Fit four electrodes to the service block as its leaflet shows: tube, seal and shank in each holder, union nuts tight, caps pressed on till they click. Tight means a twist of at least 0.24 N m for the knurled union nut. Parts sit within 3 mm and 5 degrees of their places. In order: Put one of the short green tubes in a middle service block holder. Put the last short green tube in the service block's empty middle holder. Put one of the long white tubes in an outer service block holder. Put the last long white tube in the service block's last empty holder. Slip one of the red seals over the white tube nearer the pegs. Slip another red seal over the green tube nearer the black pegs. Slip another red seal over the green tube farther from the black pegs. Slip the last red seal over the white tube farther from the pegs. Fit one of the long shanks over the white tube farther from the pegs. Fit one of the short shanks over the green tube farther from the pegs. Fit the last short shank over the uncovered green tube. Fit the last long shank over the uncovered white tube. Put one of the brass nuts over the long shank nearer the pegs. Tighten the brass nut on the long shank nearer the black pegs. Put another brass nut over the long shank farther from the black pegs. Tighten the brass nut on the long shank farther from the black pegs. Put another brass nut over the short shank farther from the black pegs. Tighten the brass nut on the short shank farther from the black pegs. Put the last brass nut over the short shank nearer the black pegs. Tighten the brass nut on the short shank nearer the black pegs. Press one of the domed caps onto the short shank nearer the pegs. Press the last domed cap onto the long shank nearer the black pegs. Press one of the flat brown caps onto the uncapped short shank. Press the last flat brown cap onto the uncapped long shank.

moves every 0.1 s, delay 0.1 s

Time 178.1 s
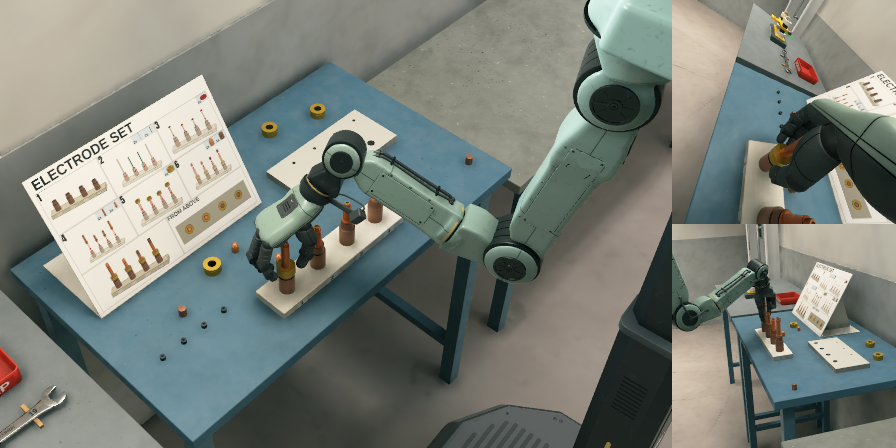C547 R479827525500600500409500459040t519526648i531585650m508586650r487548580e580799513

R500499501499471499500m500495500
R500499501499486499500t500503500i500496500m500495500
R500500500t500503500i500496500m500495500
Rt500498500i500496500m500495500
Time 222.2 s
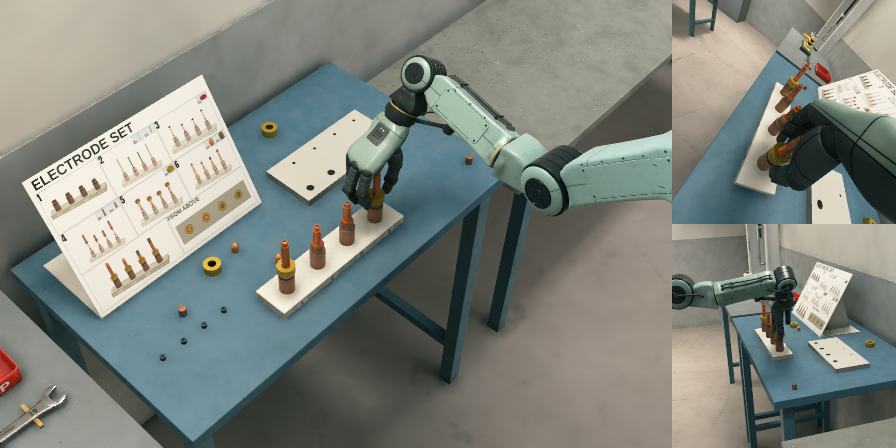C547 R522827572499600501425500434036t520528648i531583650m508584650r487549580e597773528

R500498500499486499500t500503500i500496500m500495500
Rt500503500i500495500m500495500
R501499499t500499500i500501500m500495500
R501499499500500500500t500502499i500498499m500499499
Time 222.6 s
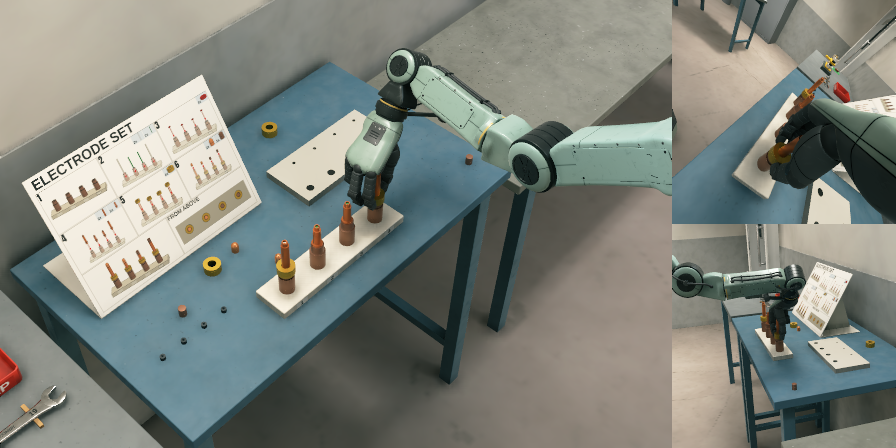C547 R522826572500600500438500422030t520531649i531581650m508578650r487549580e591764533

R501500500t501508498i499496499m500498498r500500497
Rt501512498i499494499m500496498r500500496
R500500500500504500500t501508499i499496499m500496499
R500500500500515500500r500500497
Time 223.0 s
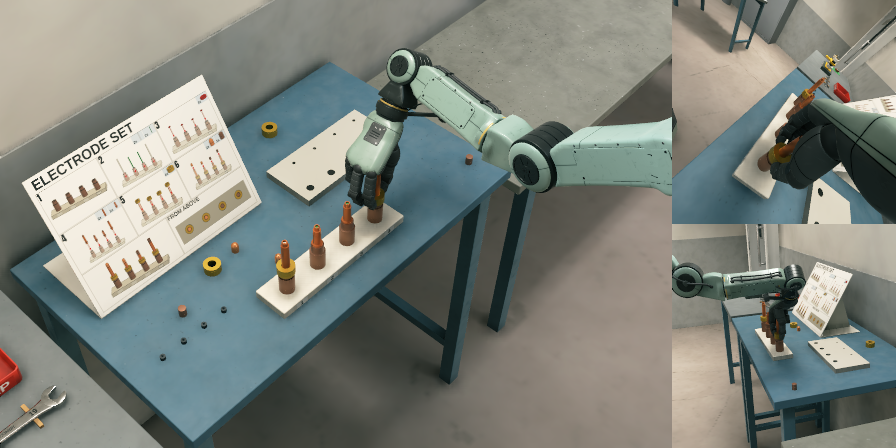C547 R522826572500600500438500422028t520532648i531580650m508578650r487549576e591764533

R500500500500525500500r500500497
R500500500500532500500t501508498r500500497
R500500500500536500500t501510498i500495499m500496498r500501497
R500500500501537501500t501512497i499494499m500495498r500501497
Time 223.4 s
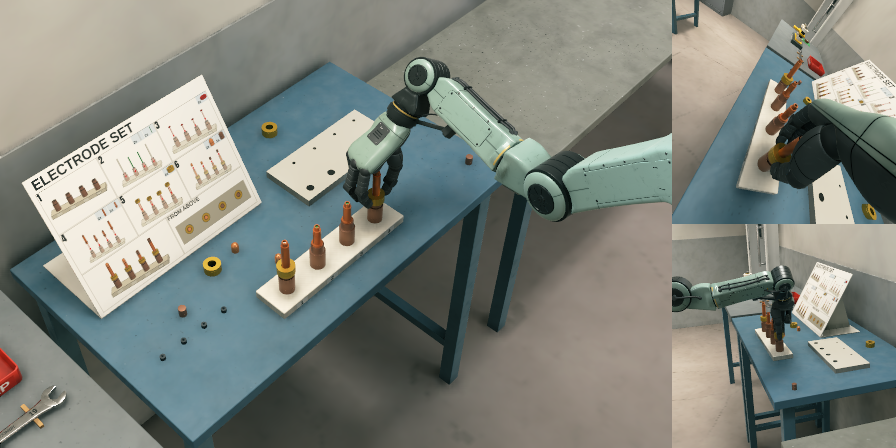C547 R522826572501600500412501453028t519532648i531580650m508578650r487549573e598775526

R500500499501538501500r500501497
R500500499500538500500r500501497
R499500500500536500500t502511497
R499500500501535500500t503511498r500501498
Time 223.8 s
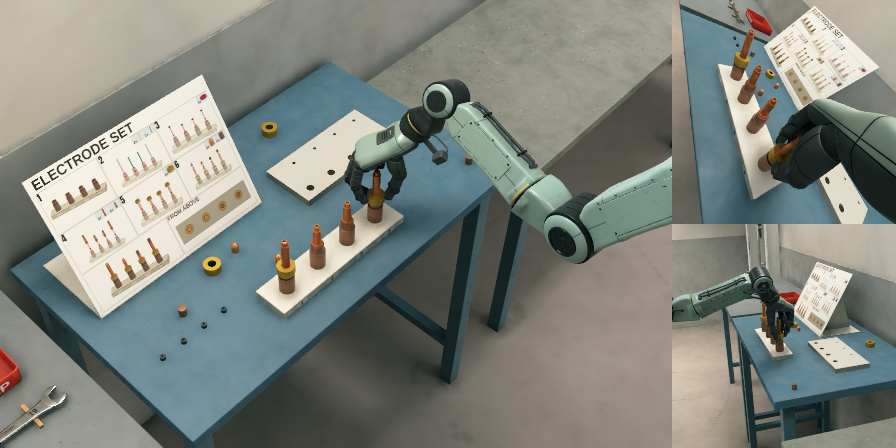C547 R522827572501600499400501509028t518532648i531580650m508578650r487551569e607787513

R499500499501534500500
R499500499501533500500
R499500500501533500500
R498500500501532500500
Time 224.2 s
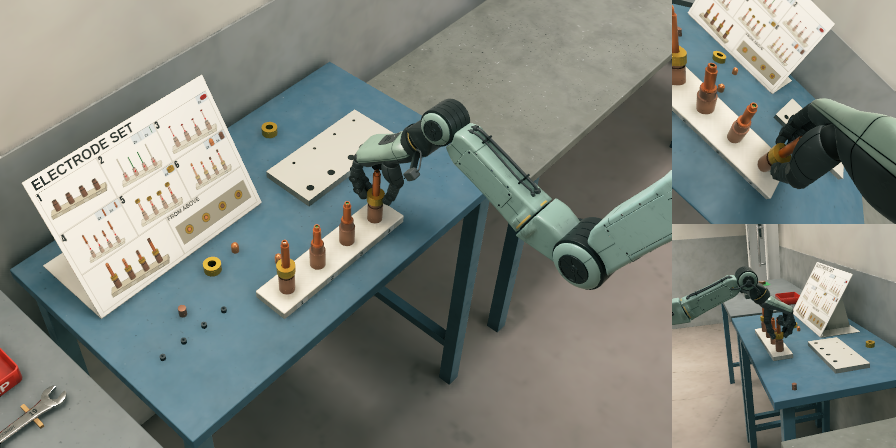C547 R522827572500600499419500558028t519531648i530579650m508578649r487551567e610792503

R498500500501532499500
R498500500501533499500
R498500500501533499500
R498500500500534499500
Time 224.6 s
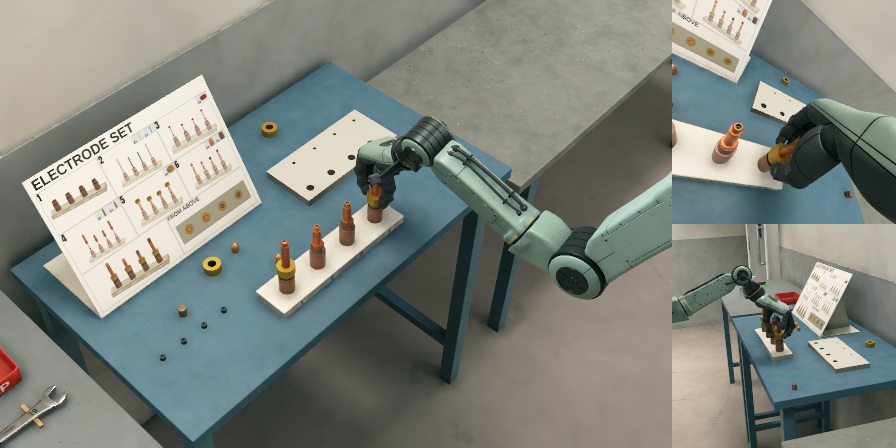C547 R522827572500600500457500590028t519531649i530579650m508577649r487551567e607792498

R498500500500536499500
R498500500501538499500t502506498i500498499m500498499
R497500501501538499500t501500500i501500500m500499500
Rt501500500i500501500m500501500
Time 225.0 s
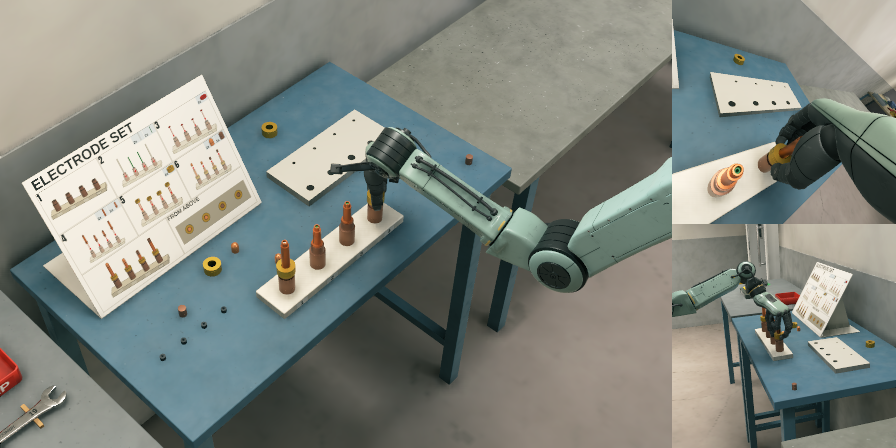C547 R522827572499600500512500599029t518530648i531579650m508578649r487551567e598788498

R498500500500489499500t501500500
R500500500499468499500t501500500i499502500m500501500
R501499500500462500500i500502500m500501500
R501499500500463500500t500496500i500505500m500505500r500500501
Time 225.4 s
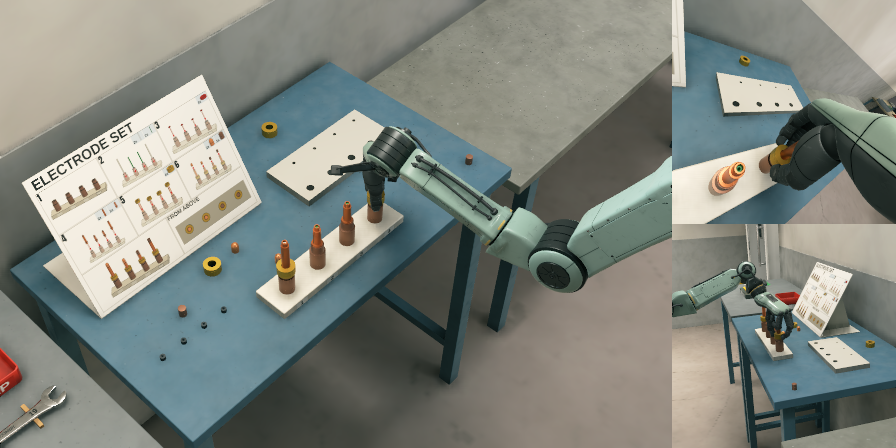C547 R522827572500600500493500600032t519528649i530581650m508579650r487551567e598788498

R500501500500464500500t500496500m500506500r500498506
R500502500500465500500t501498500
R500501500500467500500t501501500r500499507
R501500500500467500500r500499506
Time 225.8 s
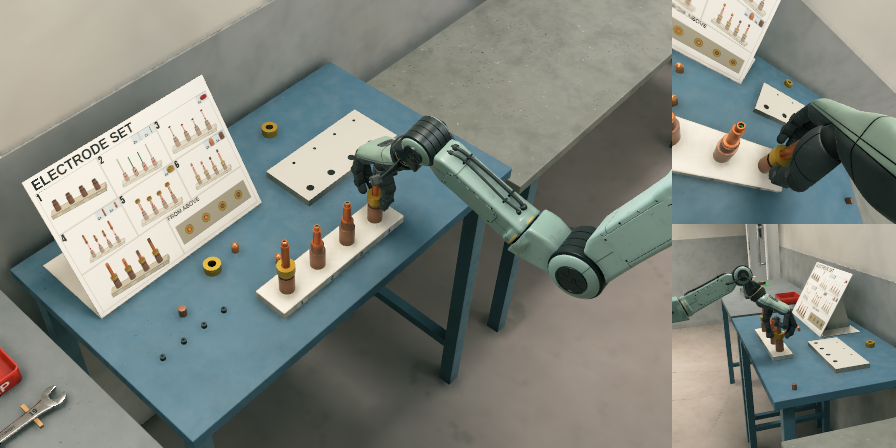C547 R522827572501600500442500582041t519525649i530585650m508585650r487549573e607792498

R501500500500467500500r500499505
R500500501499467501500
R499500501499466500500r500500502
R500500501499465500500
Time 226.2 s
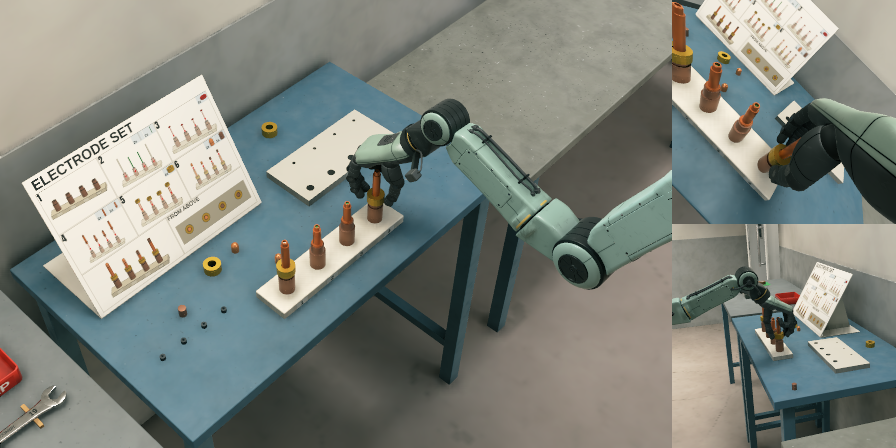C547 R522826572500600501410500544040t519526649i530585650m508586650r487548579e610792503

R500500500499465500500
R500500500499463500500
R500500500499462500500
R500500501499462500500
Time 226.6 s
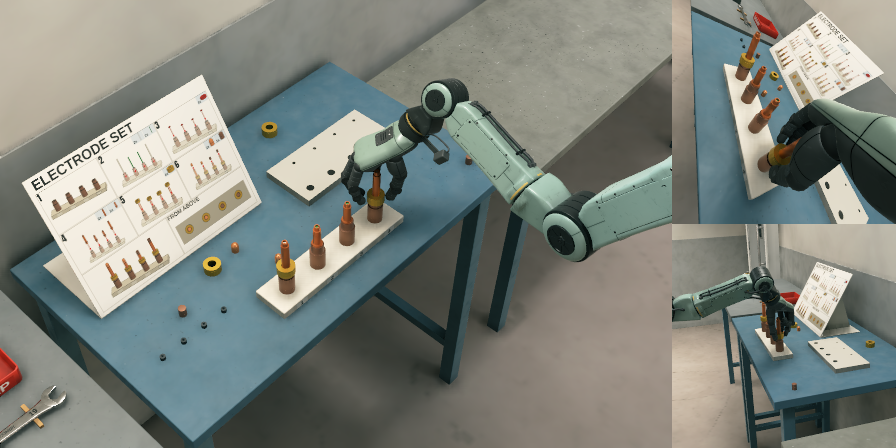C547 R522827572500600501400500490040t519526649i530585650m508586650r487548580e606786513

R500500500499461500500
R500499500499463500500t500503500i500498500m500497500
R500499500499467500500t500505500i500496500m500495500
R500499500499470500500t500505500i500496500m500495500
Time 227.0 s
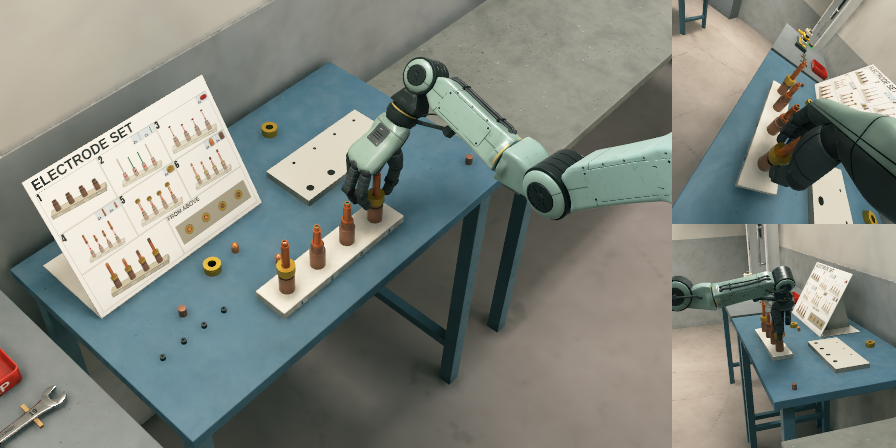C547 R522827572500600500421500438037t520528649i530584650m508584650r487548580e598774527

R500498500500480500500t500504500i500496500m500495500
Rt500499500i500496500m500495500
Ri500501500m500495500
Rt500505499i500498499m500499499r500500499
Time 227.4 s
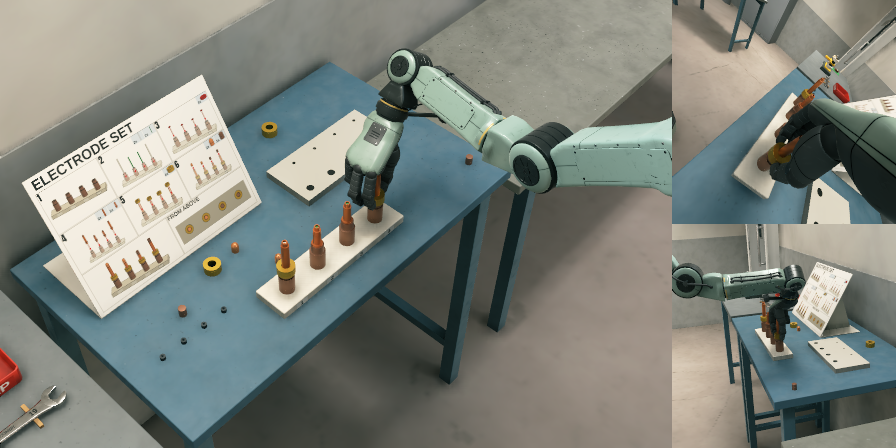C547 R521827572499600500438500421030t520530649i531581650m508578650r487548580e591765533

R501500500t501510498i500496499m500497498r500500497
R501501500500510499500t501511498i500495499r500500496
R500500500500523500500t501508498m500496498r500500496
R501500500500530500500t501509498i499495499m500495498r500500497
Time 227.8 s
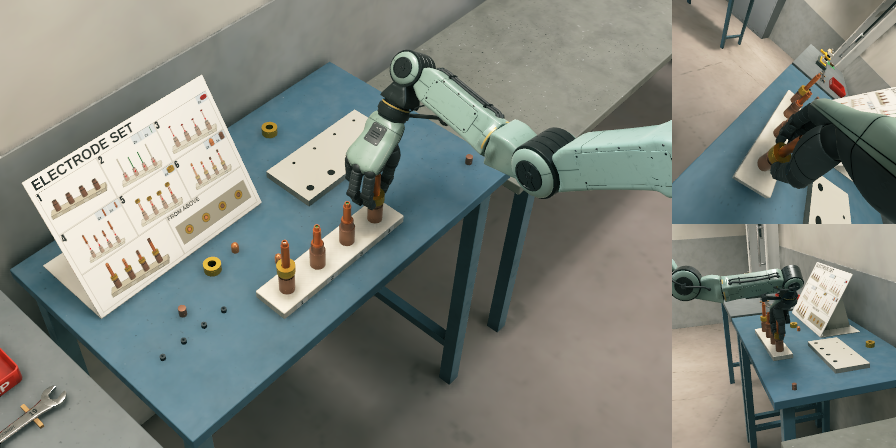C547 R522827572500600500430501429028t519532648i531580650m508578650r487549576e593767532

R501500499500534500500t502510498r500500497
R500500499500537500500t502512497i499494498m500494498r500500497
R500500499500538501500r500501497
R500500499500538501500t503512498i499494499r500501497
